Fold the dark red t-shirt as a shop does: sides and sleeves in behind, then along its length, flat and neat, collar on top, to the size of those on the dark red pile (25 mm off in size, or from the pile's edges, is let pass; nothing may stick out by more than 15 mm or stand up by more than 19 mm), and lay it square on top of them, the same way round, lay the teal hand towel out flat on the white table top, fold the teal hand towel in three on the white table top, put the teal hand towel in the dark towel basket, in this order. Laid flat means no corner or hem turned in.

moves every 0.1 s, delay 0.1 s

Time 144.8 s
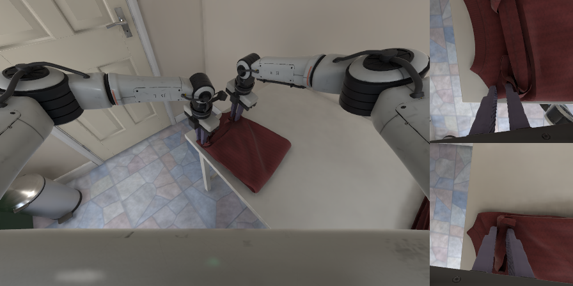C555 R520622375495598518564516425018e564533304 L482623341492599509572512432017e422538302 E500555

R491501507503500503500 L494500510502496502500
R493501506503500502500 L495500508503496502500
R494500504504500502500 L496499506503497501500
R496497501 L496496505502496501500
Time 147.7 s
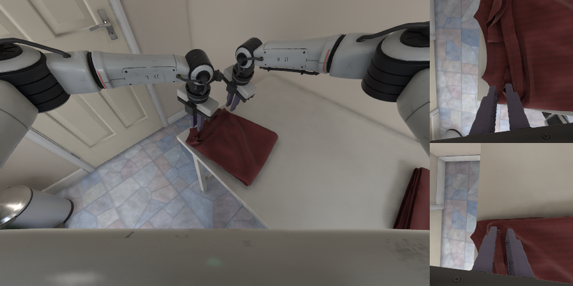C555 R515609377490596528562528426018e569524303 L479609347487598516582520446017e422530302 E500555

R501500500 B500500432
B500500428
L501500500 B500500427
B500500429
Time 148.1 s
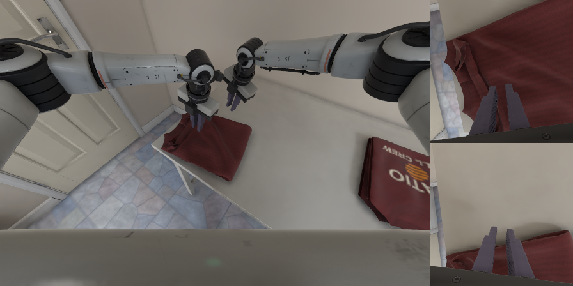C555 R515609377490596528562528426018e569524303 L479609347487598516582520446017e422530302 E500555

B500500434
B500500441
B500500450
L499500500 B500500460
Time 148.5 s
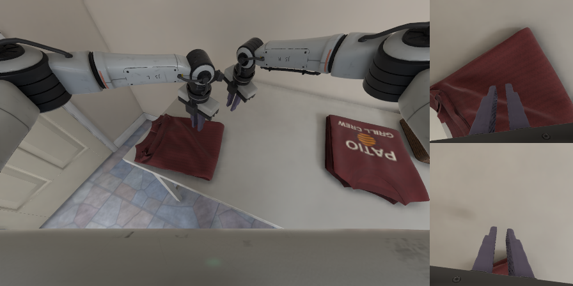C555 R515609377490596528562528426018e569524303 L479609347487598516582520446017e422530302 E500555

R499500500 B500500473
B500500486
R498500500 L498500500
hold
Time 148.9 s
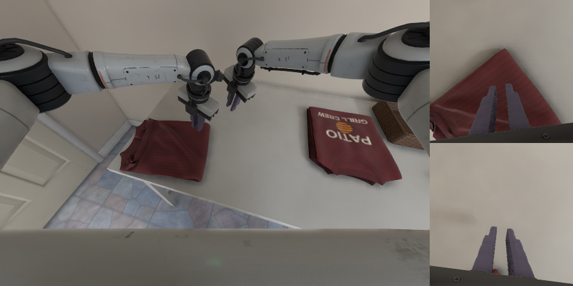C555 R515609377490596528562528426018e569524303 L479609347487598516582520446017e422530302 E500555

hold
hold
R499499498500499500505 L498499499500499500497
R491494490499495499500 L484494493499496499500
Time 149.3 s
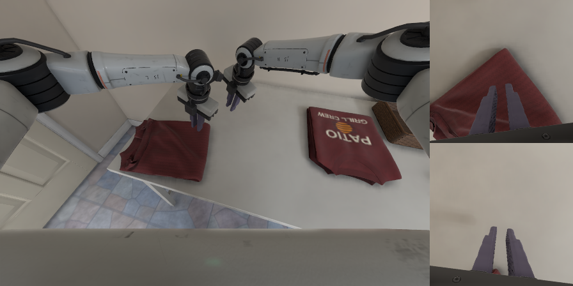C555 R515609377490596528562528426018e569525304 L479609347487598516582520446017e422530302 E500555

R482489482497490497511 L469488487498493497500
R478488479497488496500 L464487484497491496500
R478490479497488497505 L465490483496491496497
R480493479496488497500 L468492484496491497500
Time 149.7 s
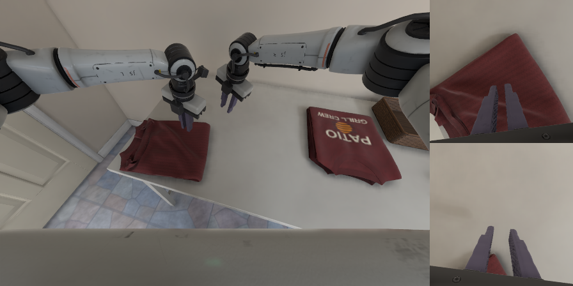C555 R508605371490597524572523434029e567522304 L468605342489599513587515453014e410528299 E500555

R480494480496488496505 L469494484497491497500
R479495481497488496500 L471496484497491497500
R479496481497488497506 L473497484496491497500
R480497481496488497500 L475498485496491497500
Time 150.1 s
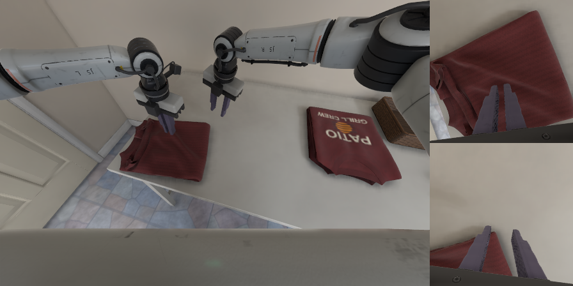C555 R499602362492598517584516448039e561520304 L454602335494600507593509465011e395528291 E500555

R481498483496488497505 L477499485497491497497
R480499483497488497500 L479500484497491497500
R480500483497489497500 L482500485497492497500
R480502484497491497500 L483503484498495498500
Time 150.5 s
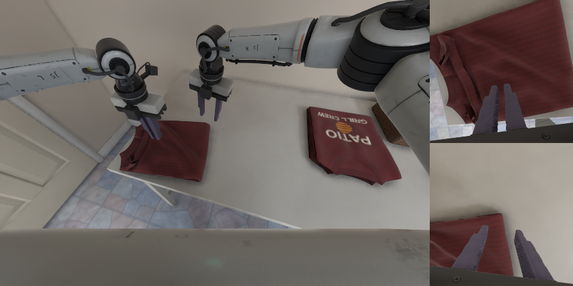C555 R490601354494599511593509464050e554520304 L444601328498600502598502478007e384528283 E500555

R479504484498493498504 L484506484499497499500
R477506484498495499500 L484511484499498500500
R476509484498495499500 L485514484500498500500
R476512485498495499500 L487517485500498500500
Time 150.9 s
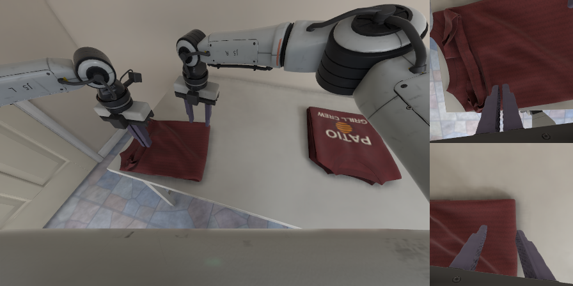C555 R481603346496600506596505474054e546521303 L436604321500600500599500484006e377530275 E500555

R477513486498495499504 L488518486
R480514487498495499500 L491517489500499500500
R483513489498496499500 L494515492500498500500
R490508494499498499500 L497508496
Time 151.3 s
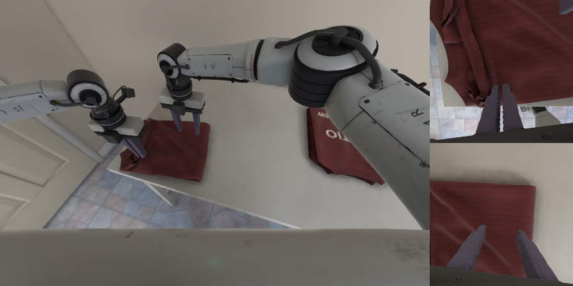C555 R471608340498600503598502482058e536526301 L431612315500600500599500487006e373533269 E500555

R497503498e500511500
Re505516503 L500500500
R501500501500500500503e504517501 Le501496502
R498504499499498500500e500515499 L500503500
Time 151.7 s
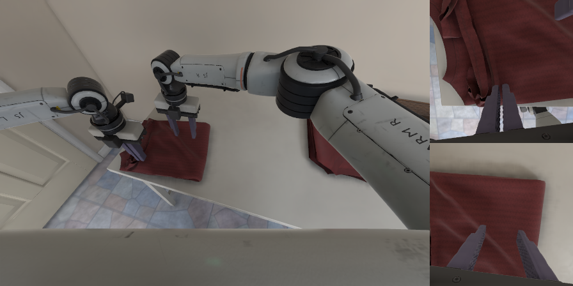C555 R468610338499600502599501483058e534531301 L430614314500600500599500488006e372534268 E500555

R496510496499496499500e491514498 L499507499
R495514496499497499500 L498510498
R497514498 L498510498
R499515499 L499510498
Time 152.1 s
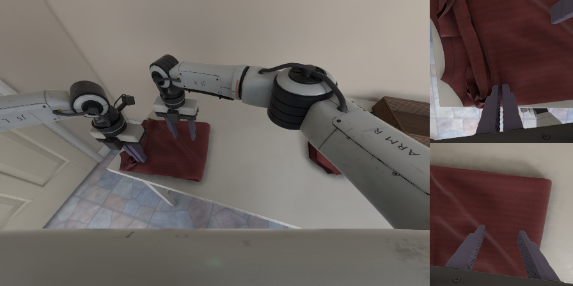C555 R467614337500600500599500487061e532537300 L430616313500600500599500488006e372533268 E500555

R499516499 L499510498
R499516500 L499509499
R500516500 L499508500
R500513500 L500506500
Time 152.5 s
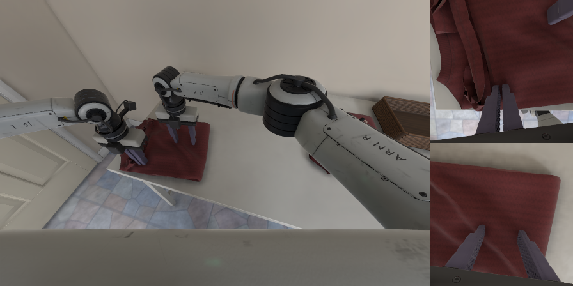C555 R466621337500600500599500487061e530541299 L429620312500600500599500488006e372535267 E500555

R500506500500500500497
R500502499500500500496
R500502500500500500509
R501502500
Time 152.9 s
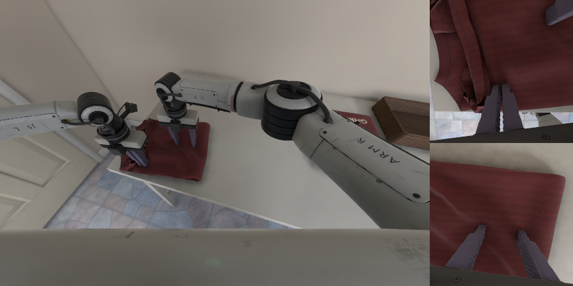C555 R466624337499600501599501487057e530542299 L429622312500600500599500488006e372536268 E500555

R501502499499500499500
hold
hold
hold
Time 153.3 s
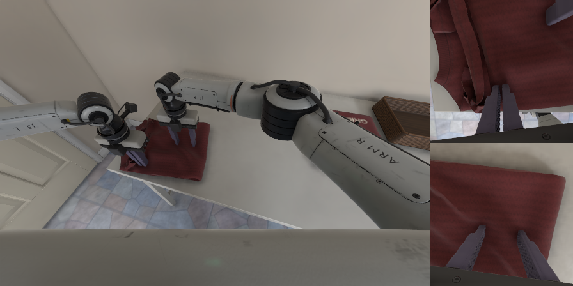C555 R466624337500600500599500487060e530542298 L429622312500600500599500488006e372536268 E500555

R500503500 L499501500
R500504500 L497502501
Re500506498 L495503501
R501504499 L494502501
L494501501
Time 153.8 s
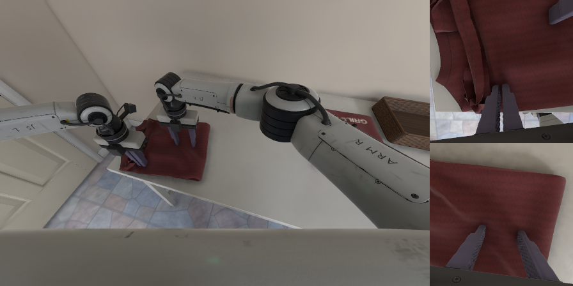C555 R466624337499600500599501487060e530544298 L428623313500600500599500488006e371536267 E500555

L493501502
L491501502
L490500502
L490500502
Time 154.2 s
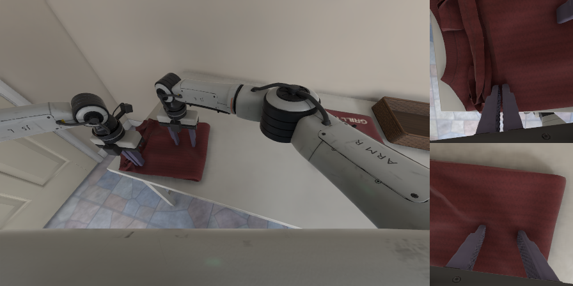C555 R466624337499600500599501487060e530544298 L425623313500600500599500488006e370536265 E500555

L489501502
L488501502
L488501502
R501504500 L487501502
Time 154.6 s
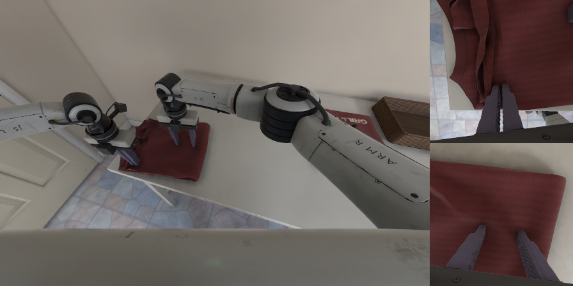C555 R466624337499600500599501487060e530544298 L420623314501600500599499488006e369536263 E500555

L486501502
L486501502
L487501502
L486501502
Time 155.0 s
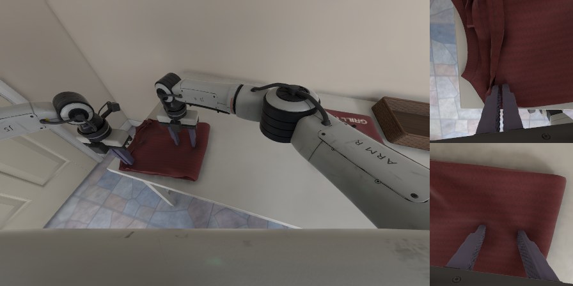C555 R466624337499600500599501487060e530544298 L414623315501600500599499488006e367535260 E500555

L486501503
L486501503
L486500502
L486500502
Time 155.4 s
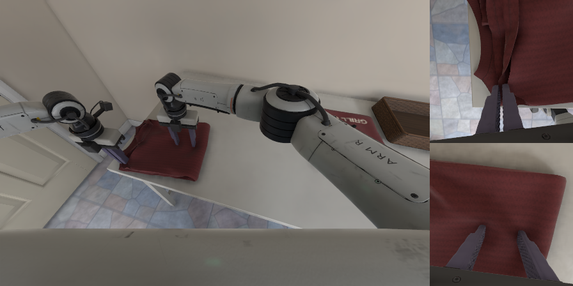C555 R466624337499600500599501487060e530544298 L408623315500600500599500488006e366535257 E500555

L487500502
L487499502
L488497503
L493494504
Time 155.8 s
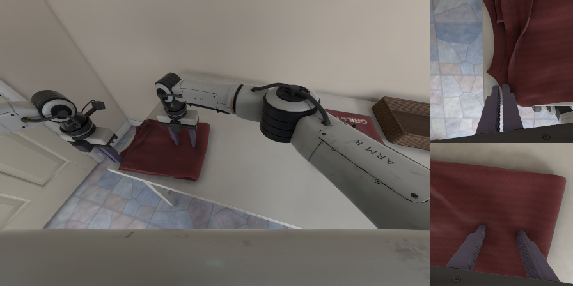C555 R466624337499600500599501487060e530544298 L402622316500600500599500488006e365535254 E500555

L499491504
L502487507
L504483511
L506479514
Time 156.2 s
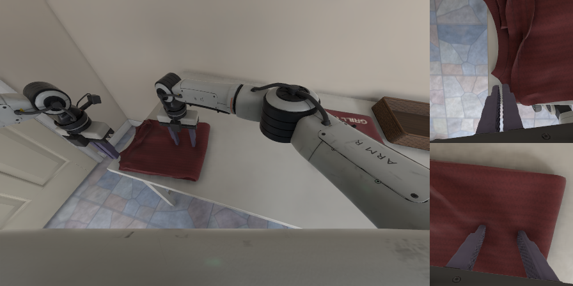C555 R466624337499600500599501487060e530544298 L402617319500600500599500488006e365534254 E500555

L508477515
L505485510
L501496504
hold
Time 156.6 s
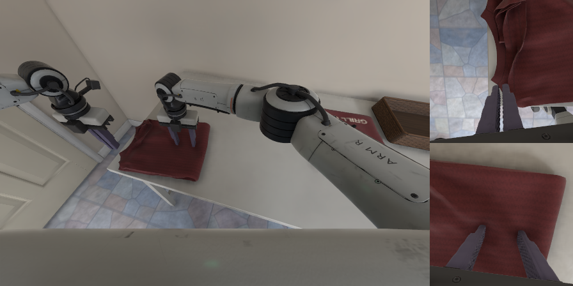C555 R466624337499600500599501487060e530544298 L404610323500600500599500488006e367533259 E500555

hold
hold
hold
hold
L500501501
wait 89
L505495516e506495514
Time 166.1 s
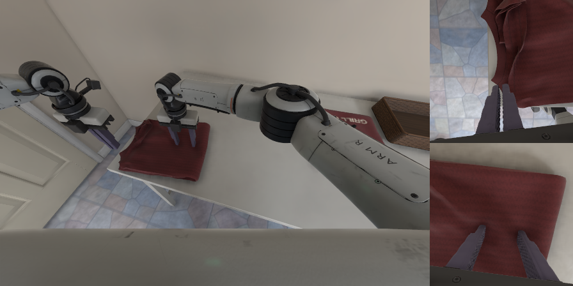C555 R466624337499600500599501487060e530544298 L404610324500600500599500488006e367533259 E500555

Re498504499 L510490532500500499500e513493526
L513490537501500498500
L513492534501500498500
L513494531501500498500
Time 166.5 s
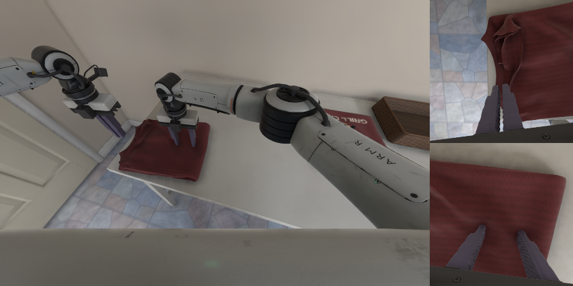C555 R466624337499600500599501487060e530544298 L408606336502600501599498488006e372531268 E500555

L513496529501500498500
L513497526501500498500
L513498524501500498500
L513499522502500498500
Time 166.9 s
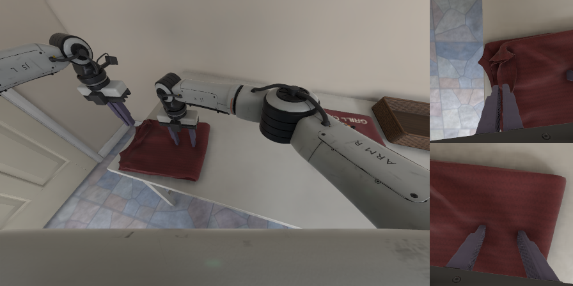C555 R466624337499600500599501487060e530545298 L414604348506600501599495488006e379531278 E500555

L513500519502500498500
L516503516501500498500
L520505513500500497500
L524509511
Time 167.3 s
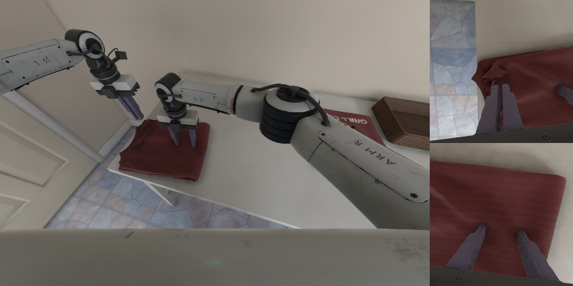C555 R466624337499600500599501487060e530545298 L421605356509600503599492488006e386532284 E500555

L525512509499500498500
L522513506499500498500
L517514503500500498500
L509517501
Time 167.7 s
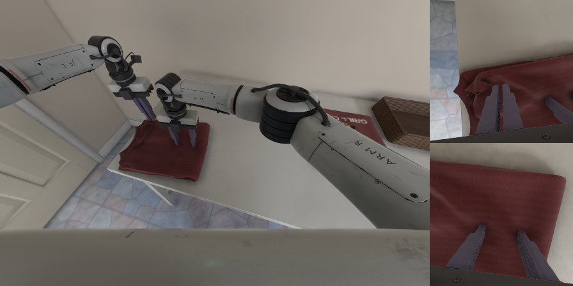C555 R466624337499600500599501487060e530545298 L431610359512599501599488488006e393534290 E500555

L504519500
L502521500
L501521500500500501500
L501518500
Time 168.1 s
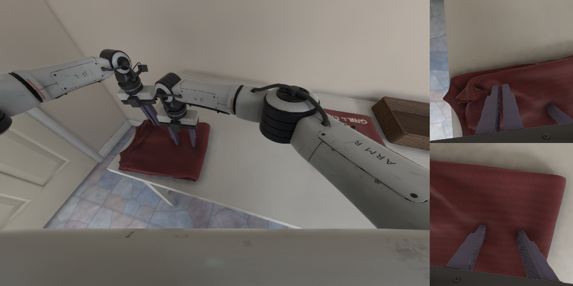C555 R466624337499600500599501487060e530545298 L433618359512599502598488488006e394538291 E500555

L500512501
L498507500501500501500
L497503500
L495501501501500502500
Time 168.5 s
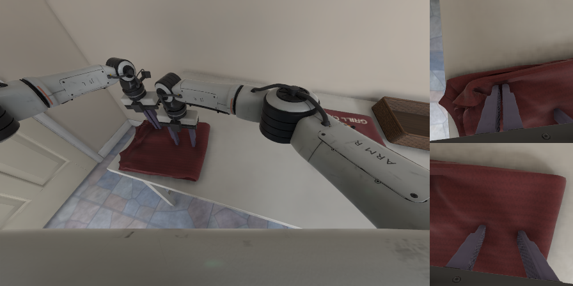C555 R466624337499600500599501487060e530545298 L433623359511599502599489488006e395541291 E500555

L493501502e500495501
L492501502500500501500
L490501501500500501500
L488502501500500502500
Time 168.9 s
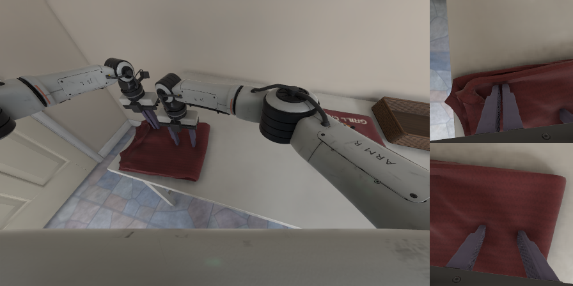C555 R466624337499600500599501487060e530545298 L430623360509600503599491487006e395540291 E500555

L486501502
L485501503500500502500
L485501503
L485501503501500501500
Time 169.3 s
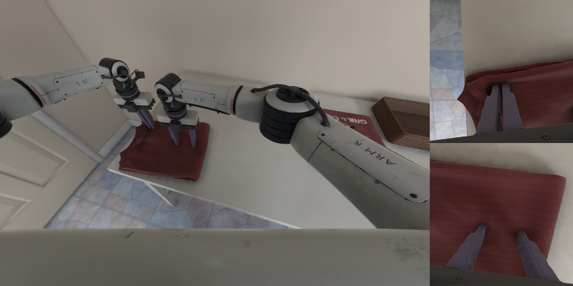C555 R466624337499600500599501487060e530545298 L424623360506600503599494487006e394539290 E500555

L484501502501500502500
L484501502
L483501503500500502500
L483501503
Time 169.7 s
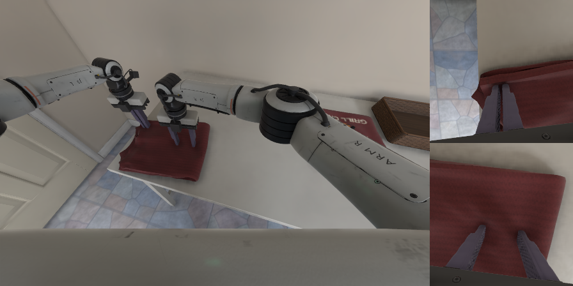C555 R466624337499600500599501487060e530545298 L417623361504600504599496487006e392539289 E500555

L483501503501500501500
L484501503501500502500
L484501503
L485499503
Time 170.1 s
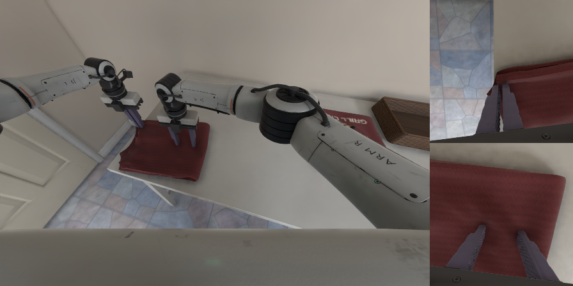C555 R466624337499600500599501487060e530545298 L410623362502600505599499487006e391539288 E500555

L486497502
L490493499
L495488495
L497482490
